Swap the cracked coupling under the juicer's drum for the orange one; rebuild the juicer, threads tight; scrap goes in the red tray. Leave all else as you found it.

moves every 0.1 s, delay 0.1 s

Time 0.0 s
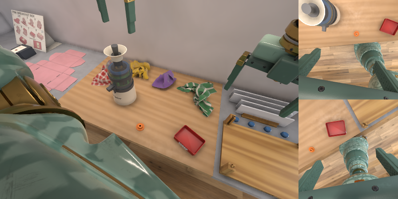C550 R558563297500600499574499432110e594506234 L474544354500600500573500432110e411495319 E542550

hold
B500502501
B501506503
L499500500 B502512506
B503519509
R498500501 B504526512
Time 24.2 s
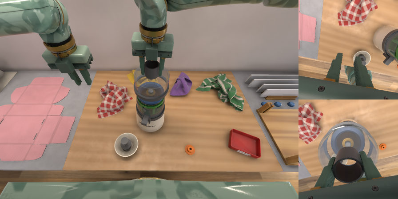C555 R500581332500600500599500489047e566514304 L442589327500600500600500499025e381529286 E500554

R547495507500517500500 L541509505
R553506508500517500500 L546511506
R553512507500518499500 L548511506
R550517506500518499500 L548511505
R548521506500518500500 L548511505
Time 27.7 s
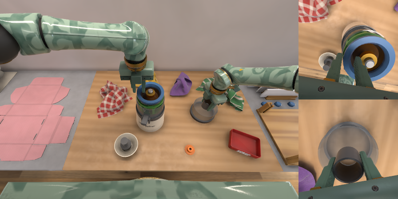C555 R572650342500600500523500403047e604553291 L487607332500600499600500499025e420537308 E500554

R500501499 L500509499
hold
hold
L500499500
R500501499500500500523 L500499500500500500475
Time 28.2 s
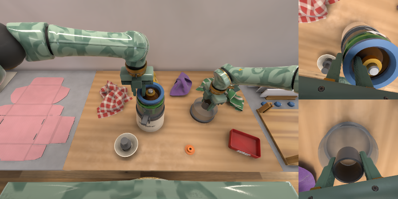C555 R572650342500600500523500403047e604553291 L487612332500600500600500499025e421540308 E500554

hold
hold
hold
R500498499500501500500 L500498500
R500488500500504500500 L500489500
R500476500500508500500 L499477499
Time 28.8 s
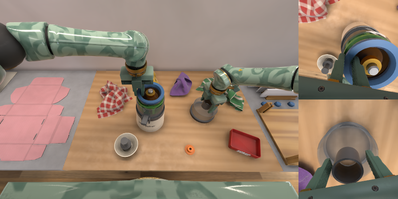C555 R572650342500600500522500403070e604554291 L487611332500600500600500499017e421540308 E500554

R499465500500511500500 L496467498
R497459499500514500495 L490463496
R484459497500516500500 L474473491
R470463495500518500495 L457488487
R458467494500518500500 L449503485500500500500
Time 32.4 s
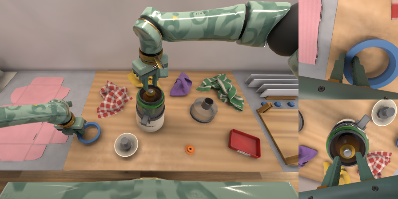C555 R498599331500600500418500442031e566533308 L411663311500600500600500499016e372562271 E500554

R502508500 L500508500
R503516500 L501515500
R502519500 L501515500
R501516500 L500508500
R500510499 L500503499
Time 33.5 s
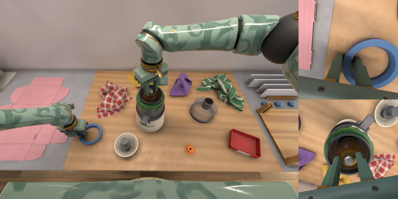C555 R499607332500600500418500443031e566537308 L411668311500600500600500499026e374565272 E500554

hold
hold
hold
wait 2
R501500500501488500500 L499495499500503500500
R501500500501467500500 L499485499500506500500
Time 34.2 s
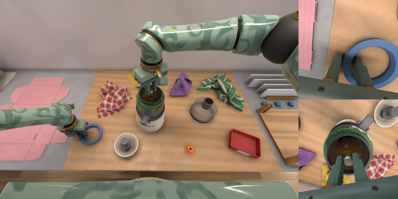C555 R498607331500600499418500442019e566537308 L411668311500600500600500499027e374565272 E500554

R501500500501451500500 L503471502500510500506
R500500500501445499500 L507460504500514501500e493479499
R500500500501445499500 L513455507500517501515e495478502
R500499500501445500500 L519452510500518500500e498479506
R500499499501445500500 L523451512499519500514
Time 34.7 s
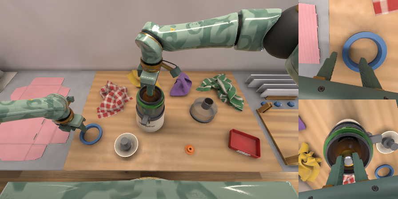C555 R499607332500600500484500401019e565534308 L414653312500600500598500479047e371557271 E500554

R500499499501445500500 L525451513499519500500
R500499499501444500500 L525451513500519500514
R500499498501445500500 L525452512500519500500
R500499498501445500500 L525451512500519500515
R500499498500445500500 L525451512499519500500
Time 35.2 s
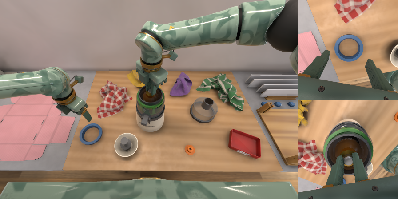C555 R499607332500600500574500433019e564530307 L426628319500600501585500448075e373547277 E500554

R500499498500445500500 L524452512499519500513
R500499498500445500500 L523453512500518500500
R501499497500445500500 L520459510500515500507
R501499497500445500500 L516469507500512500500
R501499497500457500500 L510481504500508500500
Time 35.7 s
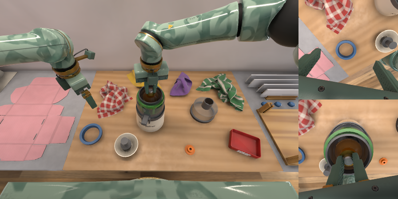C555 R498607332500600500597500525019e563527307 L438604325500600500564500423110e379537285 E500554

R501499498500478500500 L505492501
hold
hold
hold
R502499498500500500513 L500499499
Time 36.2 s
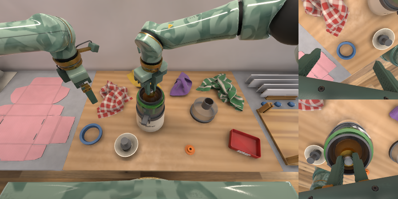C555 R498607332500600500579500561019e562526307 L440599326500600500558500419110e381535286 E500554

hold
hold
hold
R499500500500512500500
R500500500500533500500 L500500500
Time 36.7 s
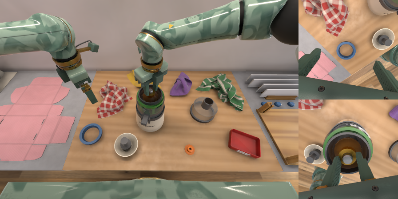C555 R499607332500600500580500560032e563526307 L440599326500600500558500419110e380535286 E500554

R500500499500548500500
R500499499499553500500
R500500499499554500500
R501500500500554500500
R501500499500553500500
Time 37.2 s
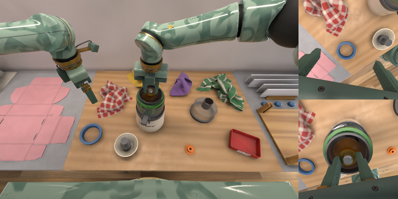C555 R499607331500600500597500478032e563528307 L440599326500600500558500419110e380535286 E500554

R500499499500554500500
R500499499500554500500
R500500500500553500500e502509501
R500500500500554500500
R501500500500554500500
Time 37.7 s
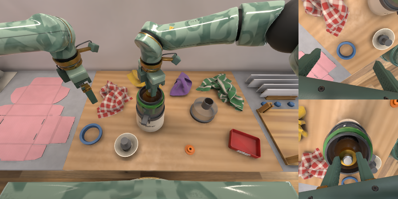C555 R499607331500600500536500407032e564531308 L440599326500600500558500419110e380535287 E500554

R501499499500553500500
R500500499500553500500
R500500500500554500500
R500500500500553500500
R500500499500553500500
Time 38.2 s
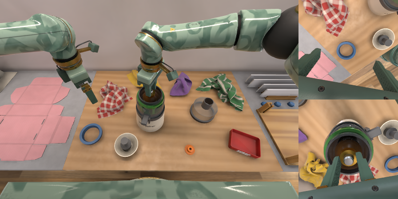C555 R499607332500600500452500412032e565534308 L440600326500600500558500419110e380535287 E500554

R500499499500554500500
R501500499500554500500
R500500500500553500500
R500500500500554500500
R500499500500554500500
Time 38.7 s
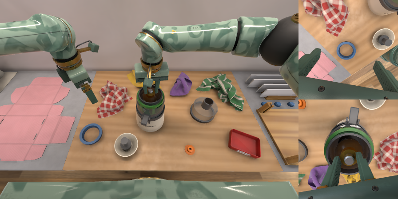C555 R498607332500600500400500499032e566539308 L440600326500600500558500419110e380535287 E500554

R501499499500554500500
R501500499500553500500
R500500499500553500500e502515499
R500500499500554500500
R500500500500554499500
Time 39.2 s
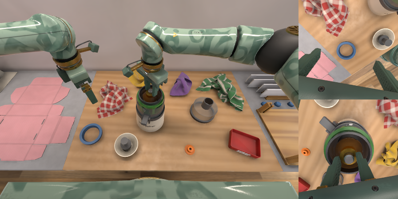C555 R499607331499600500443500582032e567544308 L440600326500600500558500419110e380535287 E500554

R500500500500554499500
R500500499500554500500
R500500499500553500500
R501500499500542500500
R500500499500521500500
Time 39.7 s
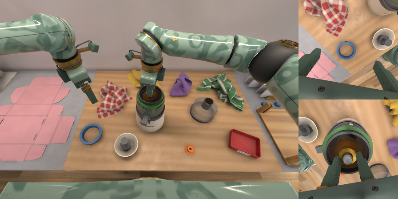C555 R499607332500600500535500594032e567551307 L440599326500600500558500419110e380535287 E500554

hold
hold
R500499500
R499499500
R498499500
R497499500
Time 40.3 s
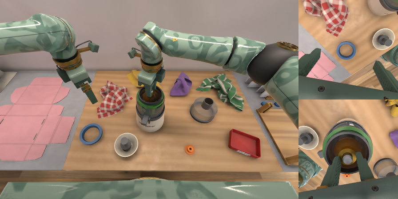C555 R498607332500600500544500590032e567552307 L440599326500600500558500419110e380535287 E500554

hold
hold
R501500500500500500468
hold
hold
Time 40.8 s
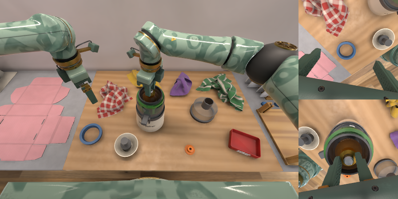C555 R498607332500600500544500590019e566552307 L440599326500600500558500419110e380535287 E500554

hold
R500500499500497500500
R500499499500478500500
R500499499500457500500
R500499499500446500500
R500499500500444500500
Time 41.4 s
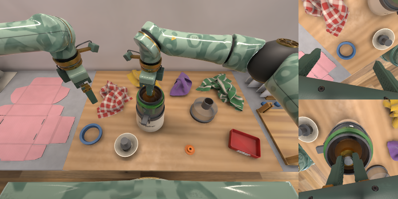C555 R498607332500600500525500597019e566550307 L440600326500600500558500419110e380535286 E500554

R500499500500445500500
R500499500500444500500
R500499500500443500500
R499499501501444500500
R499499501501445500500
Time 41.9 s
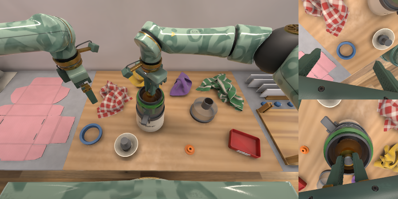C555 R498607331500600499431500572019e566543308 L440599326500600500558500419110e380535287 E500554

R499499501501445500500
R499499501501444500500
R498499501501443500500
R498499501501444500500
R498499501501443501500
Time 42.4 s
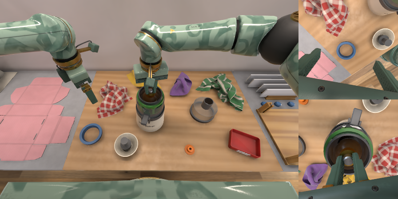C555 R498607331500600499402500480019e565537308 L440599326500600500558500419110e380535287 E500554

R497499501501444501500
R497499501501443501500
R497499501501443501500
R497498500501444501500
R496498500501444501500
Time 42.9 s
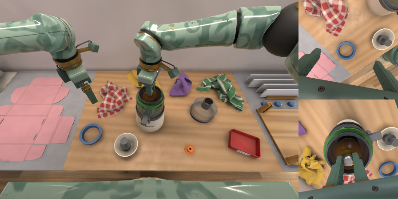C555 R498607332501600499475500403019e564533308 L440599326500600500558500419110e380535287 E500554

R496498500501443501500
R496498500501443501500
R496498499501444501500
R496498499501444501500
R496498499501444501500
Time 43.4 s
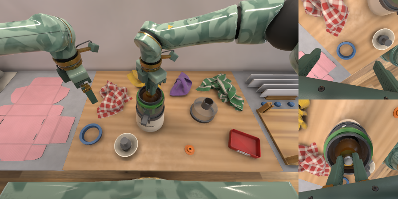C555 R498607332501600500561499421019e562529308 L440599326500600500558500419110e380535286 E500554

R497498499501443501500
R497498499500443501500
R497498499500444501500
R497498499500447501500
R497498499500466501500
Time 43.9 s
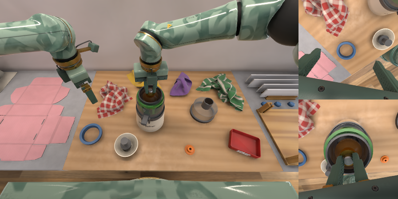C555 R498607332500600500598500520019e561526307 L440599326500600500558500419110e380535286 E500554

hold
hold
hold
R498498499500500501513
hold
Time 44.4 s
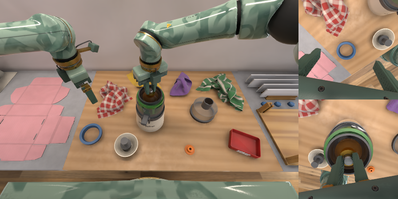C555 R498607332500600500587500548019e561526307 L440599326500600500558500419110e380535286 E500554

hold
hold
R500500499500513500500
R500500499500534500500e502506501
R500500499500550500500
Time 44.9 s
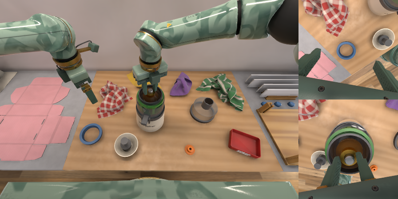C555 R498607332500600500593500537032e561526307 L440599326500600500558500419110e380535286 E500554

R501500500500555500500
R500499500500556500500
R500500499500556500500
R500500499500556500500
R500500500500556500500
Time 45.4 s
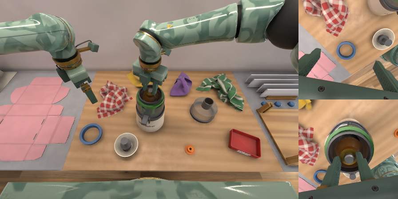C555 R498606332500600500587500451032e563529307 L440599326500600500558500419110e380535286 E500554

R500499500500557500500
R500499499500556500500
R501500499500557500500
R500500499500557501500
R500500500500556501500
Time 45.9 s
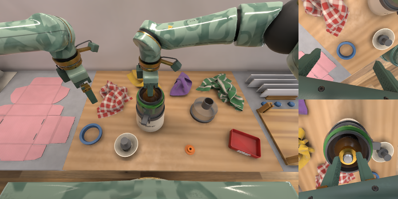C555 R498606332500600500494500400032e563531308 L440599326500600500558500419110e380535286 E500554

R501500500500556500500
R501499500500556500500
R500499499500557500500
R500500499500556500500e503512500
R500500499500556500500
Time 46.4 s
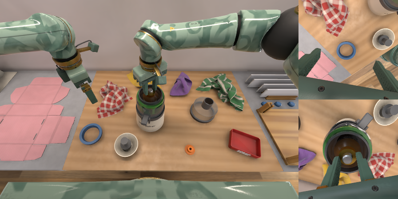C555 R498606332500600500417500444032e565535308 L440599326500600500558500419110e380535286 E500554

R500500500500556500500
R500500500500556500500
R500500499499556500500
R500499499500556500500
R501500500500556500500
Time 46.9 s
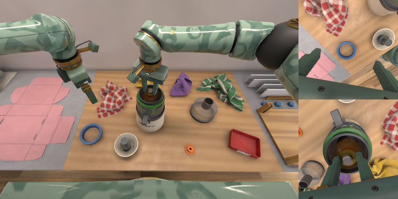C555 R498607332500600500409500541032e566541308 L440600326500600500558500419110e380535287 E500554

R501500500500557500500
R501500499500556500500
R500499499500556500500
R500500499500556500500
R500500500500556500500
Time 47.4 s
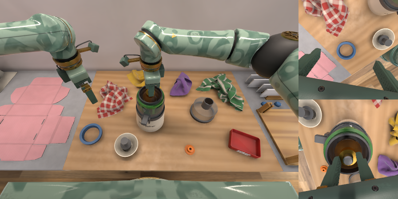C555 R498607332500600500487500599032e567547307 L440600326500600500558500419110e380535287 E500554

R500500499499544500500
R500500499499522500500
hold
hold
R500499500500499500468
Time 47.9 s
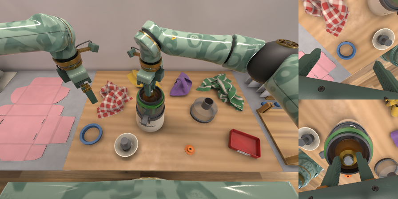C555 R498607332500600500545500589032e566551307 L440600326500600500558500419110e380535287 E500554

hold
hold
R500500499
R500500499501497500500
R500500499501478500500
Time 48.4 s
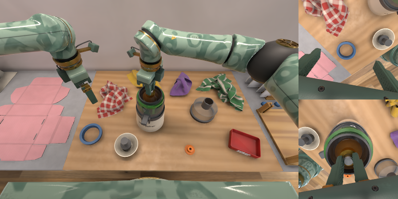C555 R498607332500600500545500589019e566550307 L440600326500600500558500419110e380535287 E500554

R500500499500457500500
R500499499500446500500
R500499500500443500500
R500499500501443500500
R500499500501444500500
